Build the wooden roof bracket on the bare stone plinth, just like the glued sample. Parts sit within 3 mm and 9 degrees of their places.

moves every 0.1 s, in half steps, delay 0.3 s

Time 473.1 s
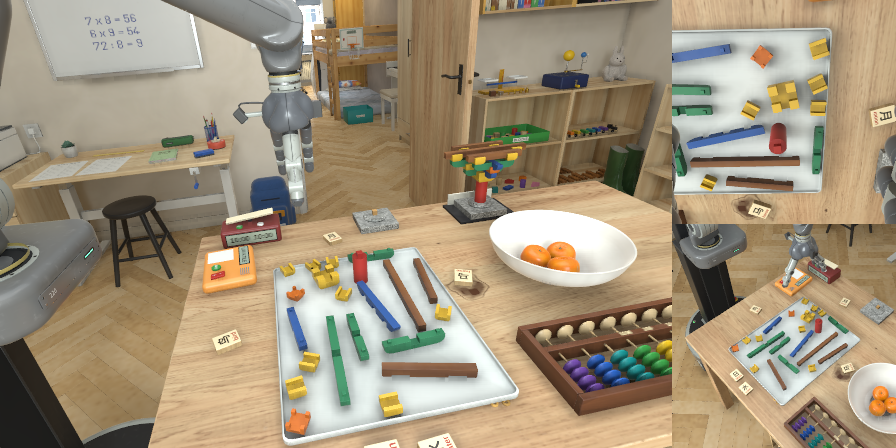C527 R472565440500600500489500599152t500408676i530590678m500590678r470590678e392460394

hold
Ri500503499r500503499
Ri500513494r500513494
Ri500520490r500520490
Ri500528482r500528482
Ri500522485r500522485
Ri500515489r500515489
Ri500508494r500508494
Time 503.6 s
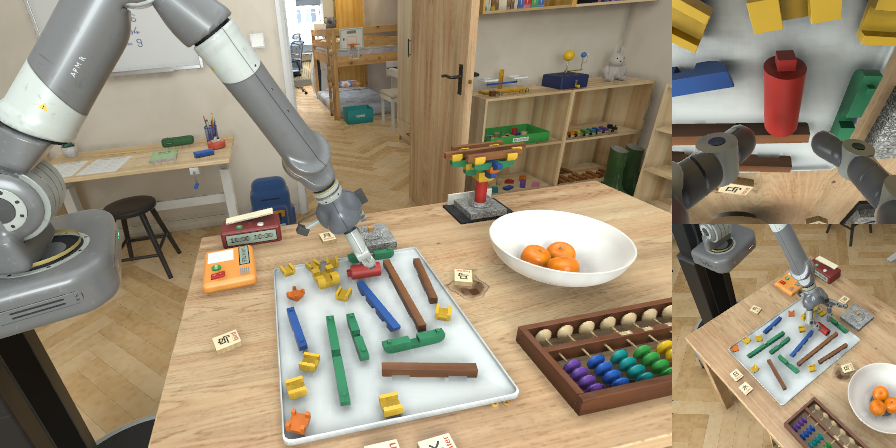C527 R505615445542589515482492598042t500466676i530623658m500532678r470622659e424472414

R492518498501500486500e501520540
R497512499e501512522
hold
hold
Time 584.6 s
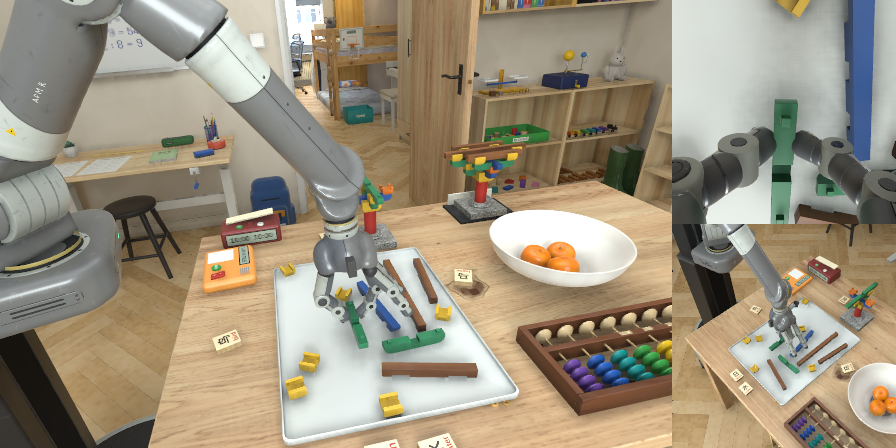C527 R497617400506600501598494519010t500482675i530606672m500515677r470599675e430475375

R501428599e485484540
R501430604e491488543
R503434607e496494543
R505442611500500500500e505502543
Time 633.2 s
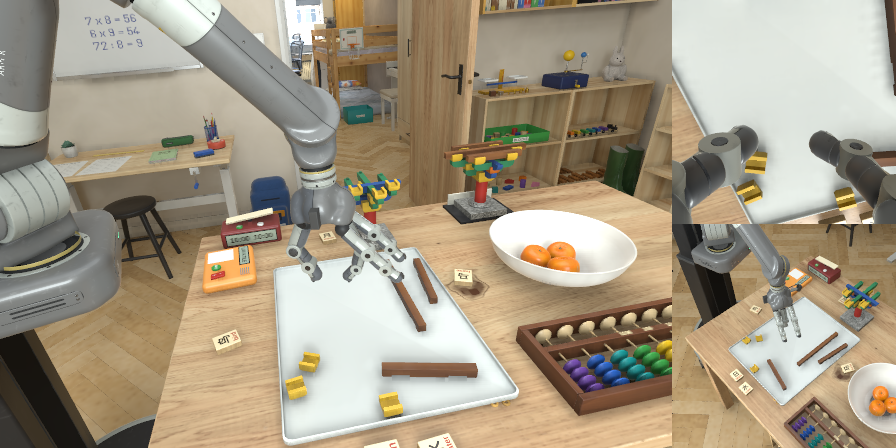C527 R486599399504600500598496481038t500468676i530624657m500530678r470622660e414463377

R473546446
R483538464499504498500
R491530482
R496518493
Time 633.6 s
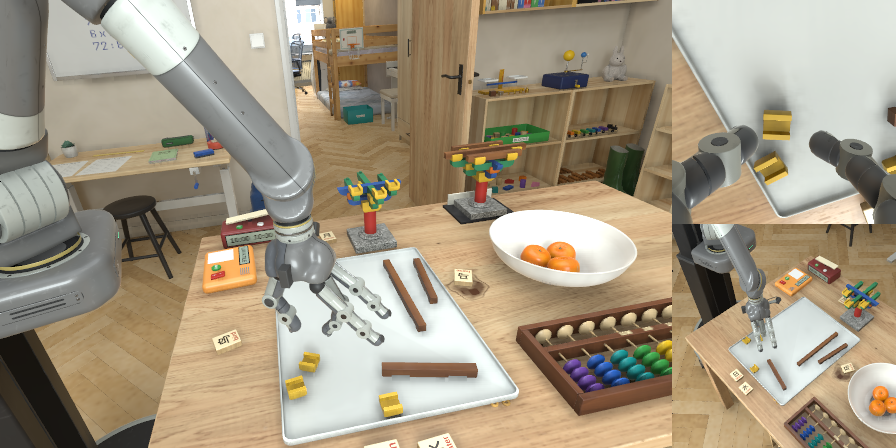C527 R477612380504600500596496473038t500468676i530624657m500530678r470622660e414465371

hold
hold
hold
R501512502498500501500
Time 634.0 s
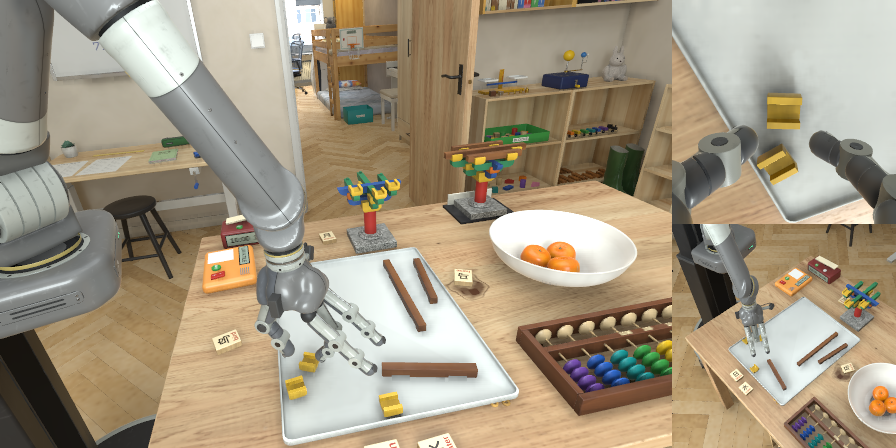C527 R475618374504600500596496471038t500468676i530624657m500530678r470622660e417467368

R503524501
R504528503
R501526502500498500500t500504500m500495500r500503497
R500522500t500510500
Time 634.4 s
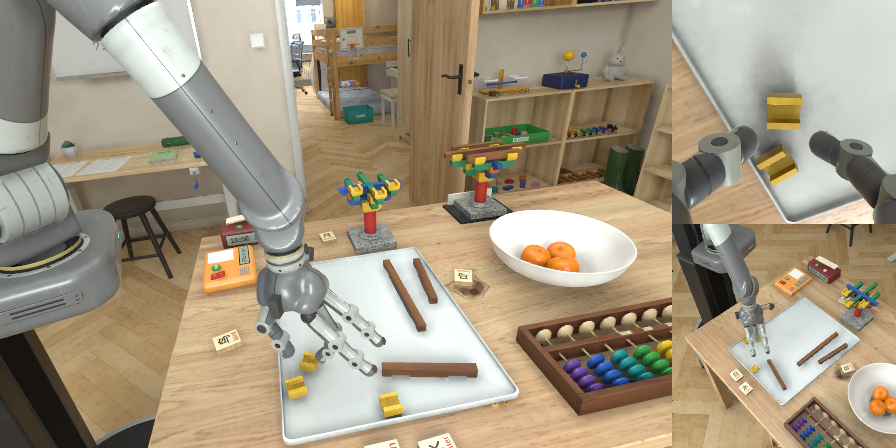C527 R475619374504600499596496471038t500468676i530624657m500530678r470622660e418468369

R500516500500500500500t500505500m500495500
Rt500505500m500495500
R500502500t500501500m500498500
Rt500507497i500497503m500489496r500502498
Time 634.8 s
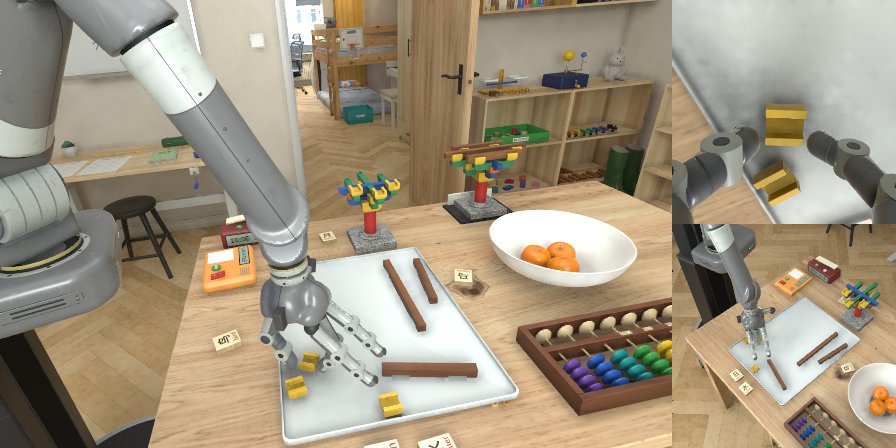C527 R475625374504600499596496472032t500471676i530624657m500527678r470621660e423471368

Rt500514495i500495505m500479492r500498501
Rt500519493i500493506m500473489r500494504
Ri500492506m500474489r500493505
R500496500i500492506m500473489r500495504
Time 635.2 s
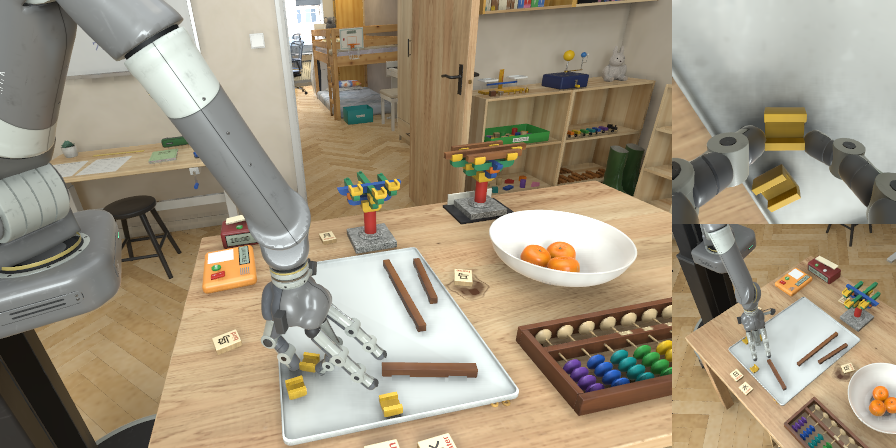C527 R475626375503600499596496472027t500474676i530624657m500524678r470621660e424472368

R500476500i500492506r500498501
R500454504i500492505e465476498
R505432527500506500500i500492505r500500499e456466512
R512420552500512500500i500492505e455462531
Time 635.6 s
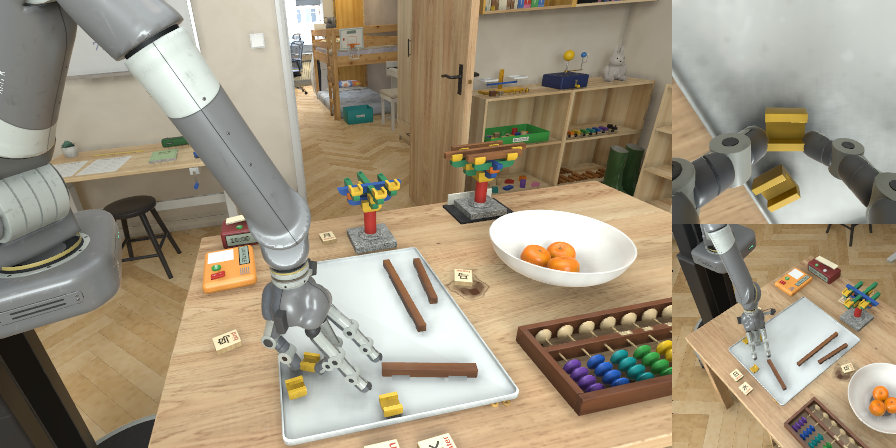C527 R475626375503600499596496472024t500476675i530615665m500523678r470609670e424471368

R518424585500516500500i500492505
R523436610501522502500i500492505r500505497
R526446620501524502500
R528450621501526502500
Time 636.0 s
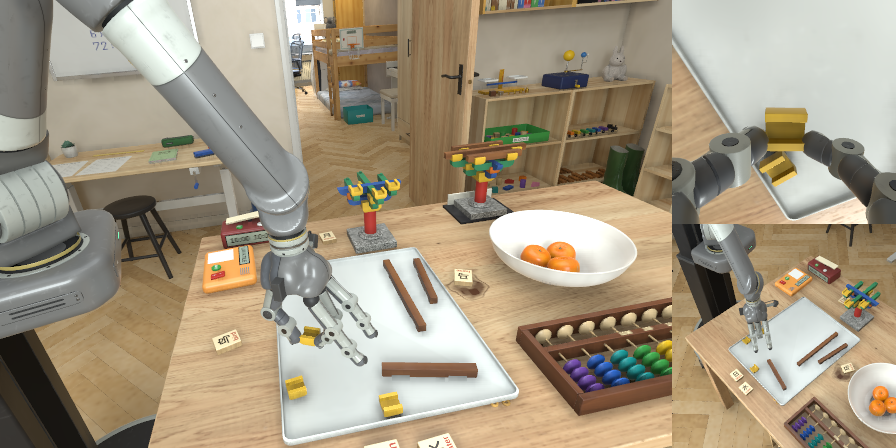C527 R476612380504600499595496468024t500476675i530606671m500523678r470603673e415464372

R527450622501530502500
R526452620500530500500i500500499
R526452620502530499500
R526452620502532499500e517512541
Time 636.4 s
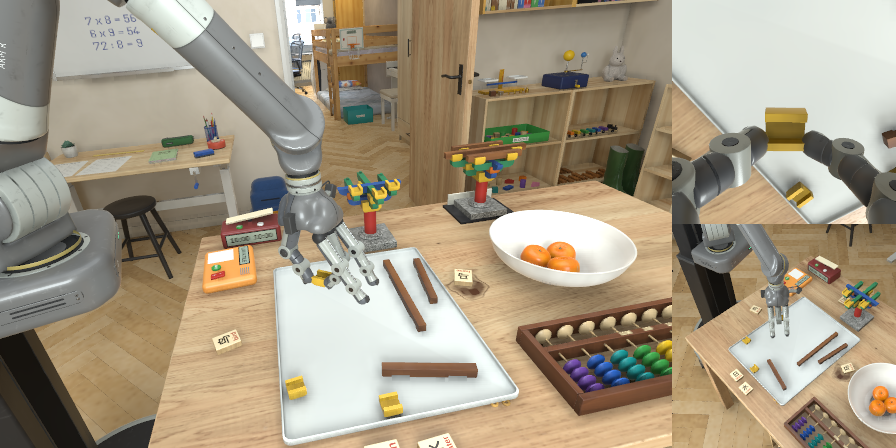C527 R482599406503600498587496451024t500476675i530599675m500523678r470607671e412461385

R526452620500534500500i500497501
R527454619500534500500
R527456622502532499500
R527458622502532499500
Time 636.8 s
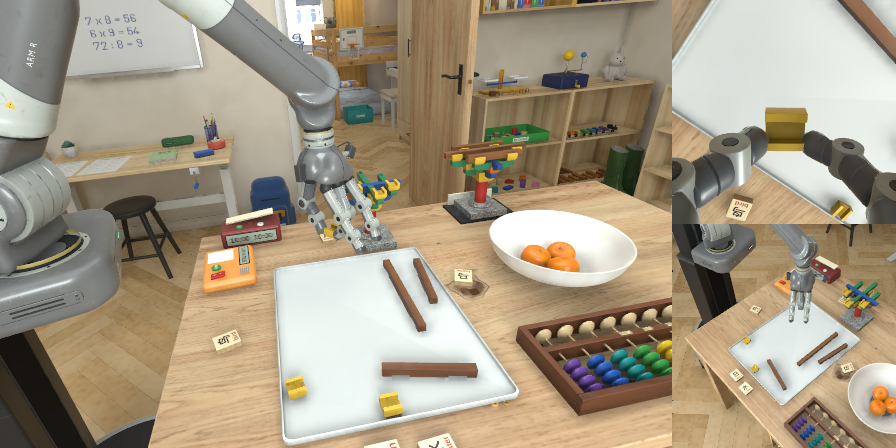C527 R488588433503600497572496431024t500476675i530598675m500523678r470608671e415462395

R528464624502532499500
R527470626502530499500
R528478628500528500500
R527486626500526500500
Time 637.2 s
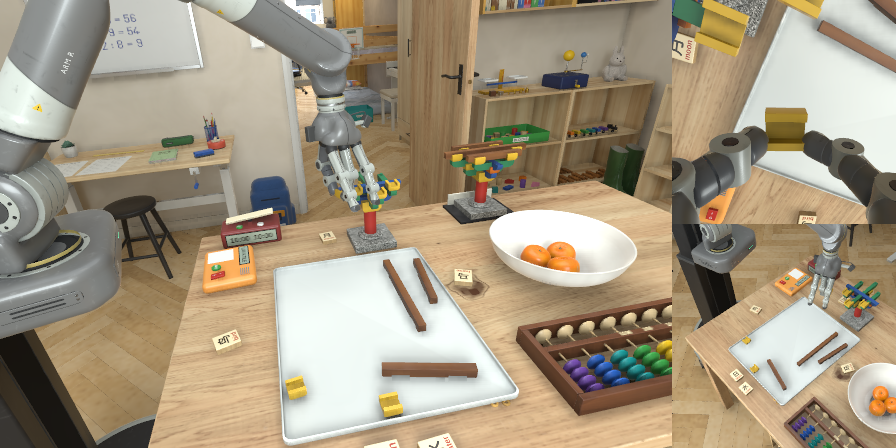C527 R493578460502600497551496414024t500476675i530595676m500523678r470608671e421468408

R527498617501522497500e534574577
R524504605501518497500
R521510591502514499500
R520516580501510497500
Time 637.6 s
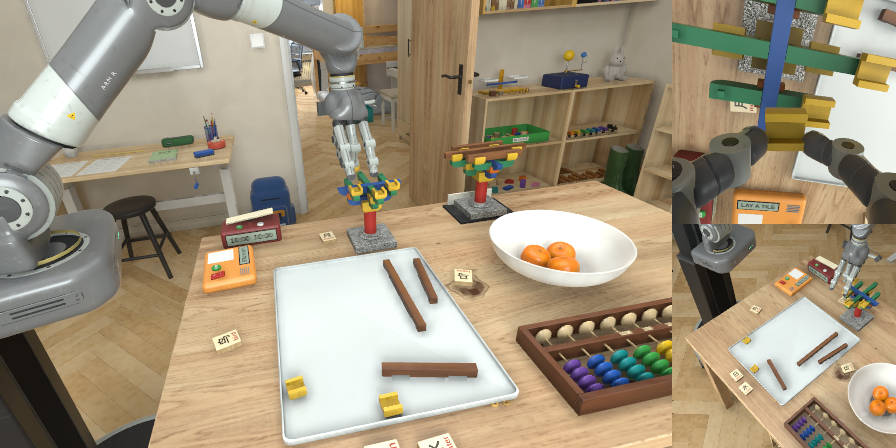C527 R499572489500600496530496405024t500476675i530595676m500523678r470608670e429481426

R513524554501506497500
R508528528
R506520508502502499500
R504508503
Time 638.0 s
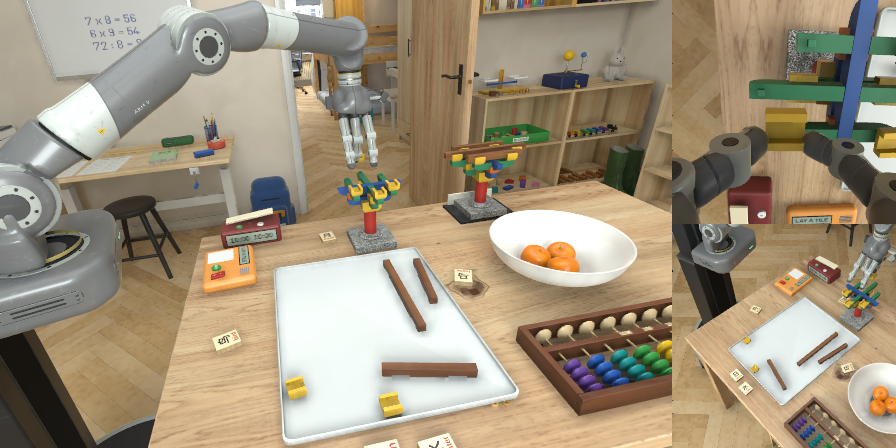C527 R504574510500600496518496402024t500476675i530595676m500523678r470608670e434500443

hold
hold
hold
hold
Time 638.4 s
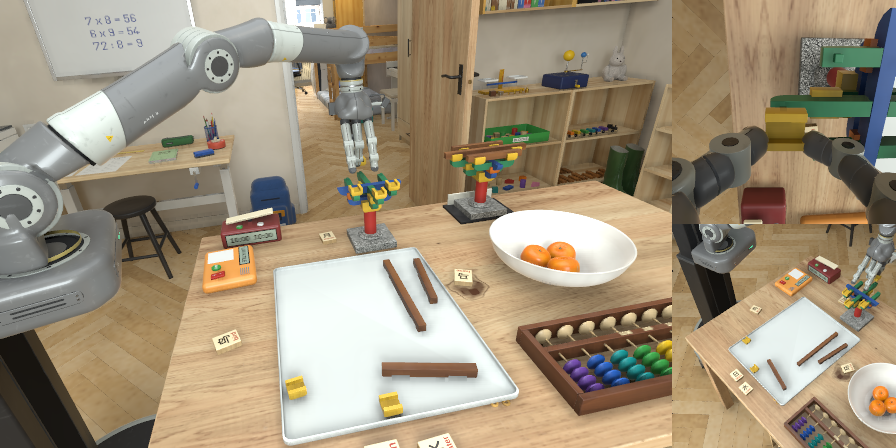C527 R505578514501600496516496401024t500476675i530595676m500523678r470608670e435506447

R499508498501498497500
R499516498503498496500
R499518498
R501518497502500499500
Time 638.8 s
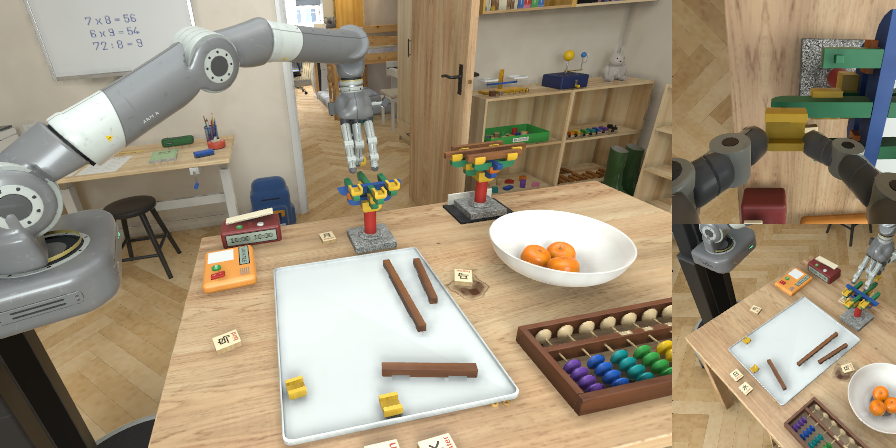C527 R505579514501600496517496401024t500476675i530595676m500523678r470608670e435506446

R500514500
R500508500
R500506500
R500506500
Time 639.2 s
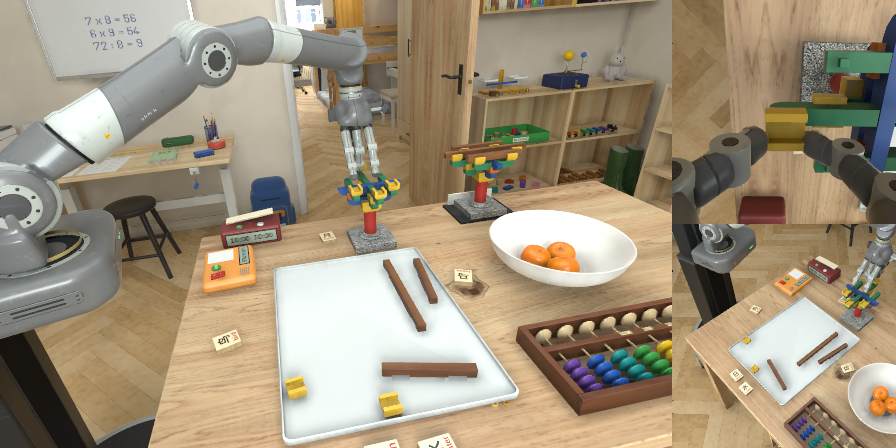C527 R505583514503600498517497402024t500476675i530595676m500523678r470608670e435503445

hold
R499502498
hold
R500500500
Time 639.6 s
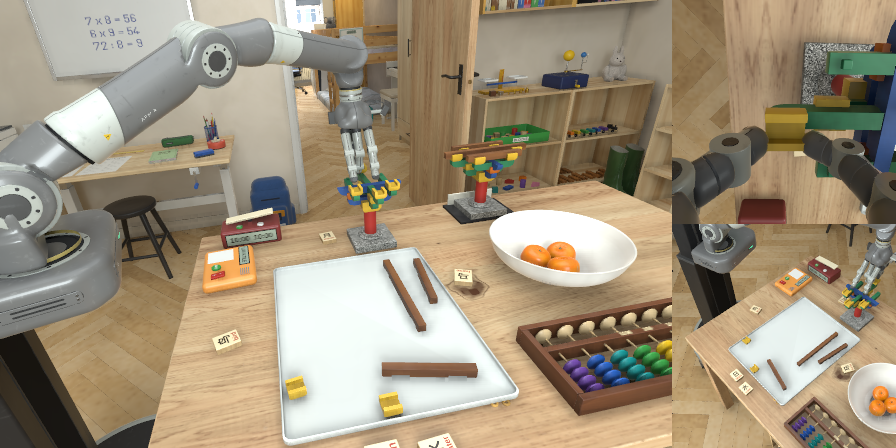C527 R505584514503600498517497402024t500476675i530595676m500523678r470608670e435504445

hold
hold
hold
R500502500t500515495m500477491
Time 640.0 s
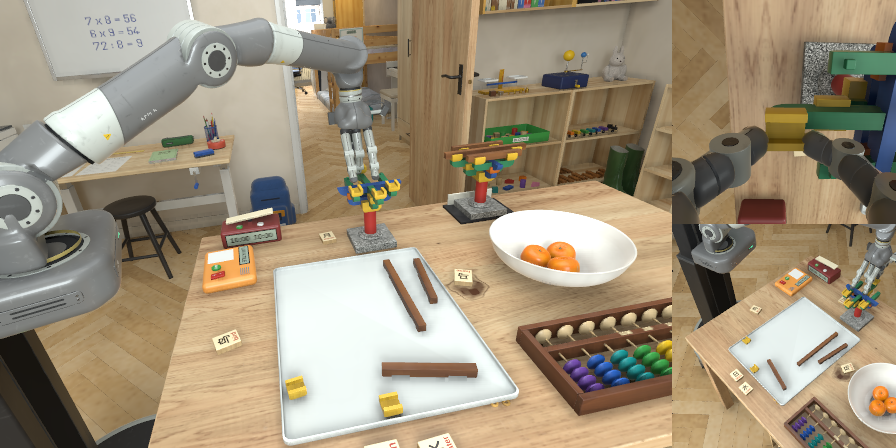C527 R505584514503600498517497402024t500476675i530595676m500523678r470608670e435503444

R499502498t500506498m500490497
R499502498498500501500t500499500m500501500
Rt500498500m500502500
Rt500497500m500503500
Rt500497500
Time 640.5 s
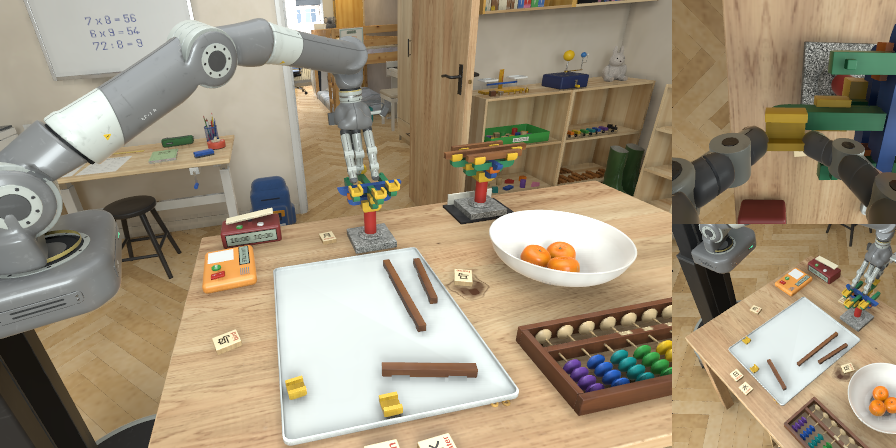C527 R505585514503600498517497402024t500476675i530595676m500523678r470608670e435503444

hold
Rt500498500i500508496r500505497
R500496500t500498500i500517491r500511492
R500478500t500498500i500517491m500501500
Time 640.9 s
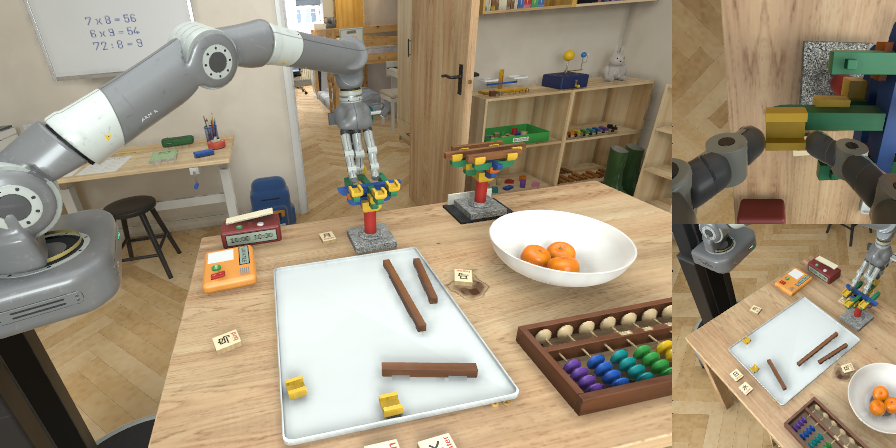C527 R505585513502600497517497402030t500473676i530595676m500527678r470608670e435504445

R499456494i500516490r500507495
R494440467i500514489r500505495
R486438435i500511491r500506495
R480456411500498500500i500508493r500507494
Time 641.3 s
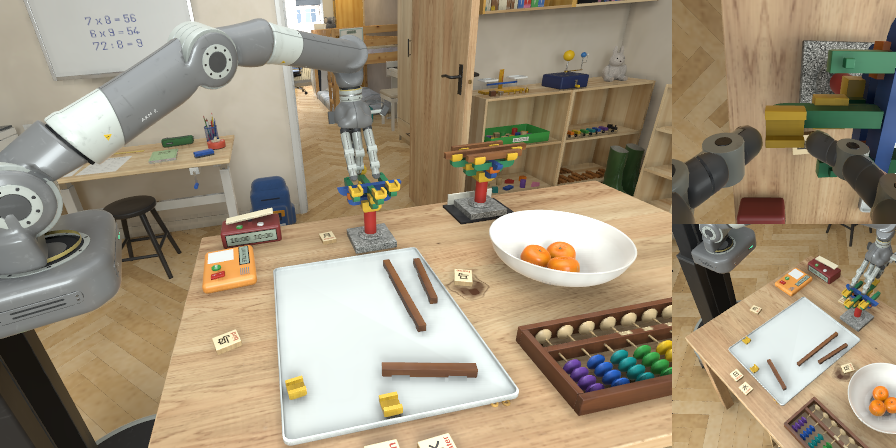C527 R505583513502600497517497402033t500471676i530609669m500527678r470615665e435504445

R478478399t500499500m500501500e476414417
R476494391499498503500t500498500r500502498
R474502380499496503500i500501499m500501500
R471512375m500501500
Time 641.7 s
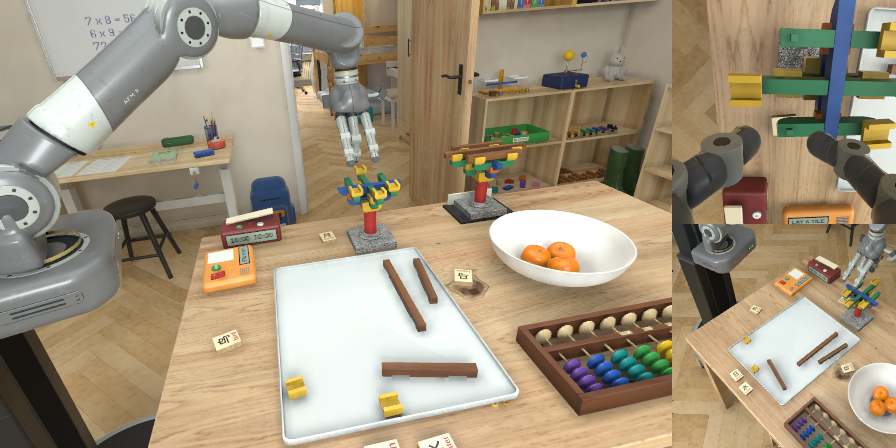C527 R502571501503600497518497402035t500470676i530622659m500528678r470623659e430488434

R471520375498498501500r500503497
R472528376498496501500
R473534378
R472538379499496503500
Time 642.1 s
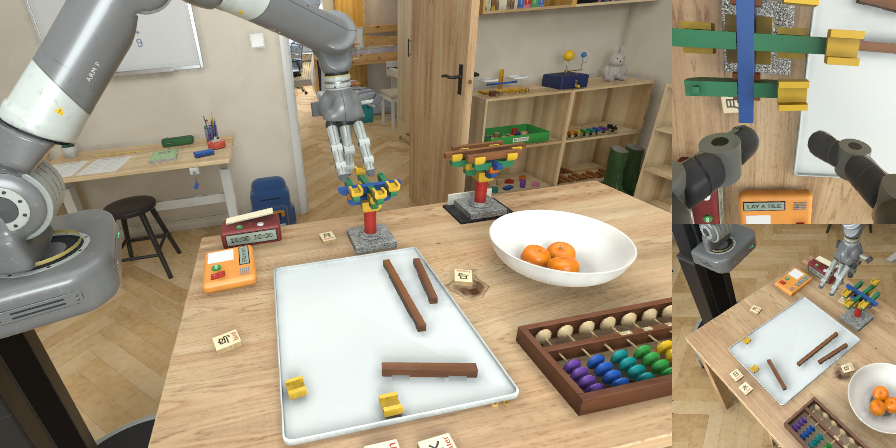C527 R496572475503600498520497402037t500468676i530624657m500529678r470622659e422471416

R473542381
R473546383498498501500e481484456
R473548383496496502500
R473546383498496501500
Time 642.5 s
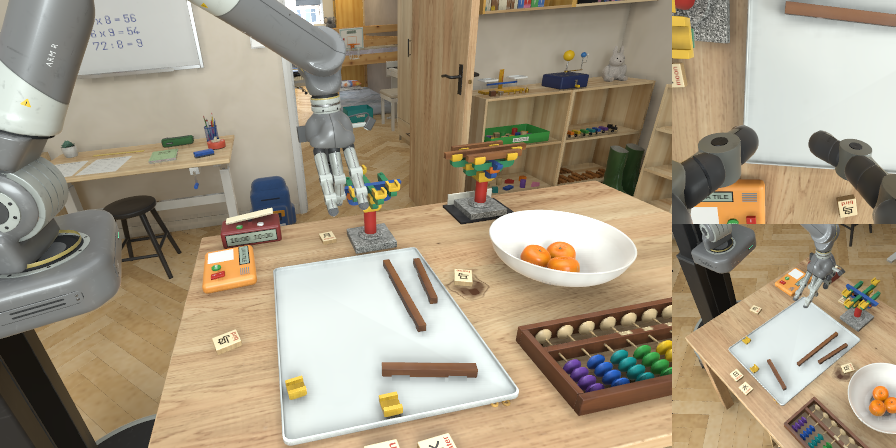C527 R490579447503600498523497403038t500468676i530624657m500529678r470622659e414463403

R473546383498496501500
R473546383
R473548383498498501500
R473548383498496501500
